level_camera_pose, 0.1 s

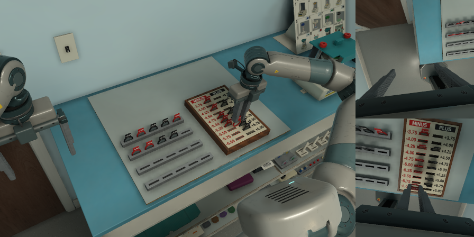R 267 784 726, -1 100 0, 86 1 51, 23. L -291 589 384, 0 100 0, 85 0 53, 128. Base. Camera 917, 4 74 67, 100 -5 0
R567696432499600500586501551023 L427647346500600500585500553128 B500500500

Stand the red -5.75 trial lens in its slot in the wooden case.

R569697431500600500586500551000
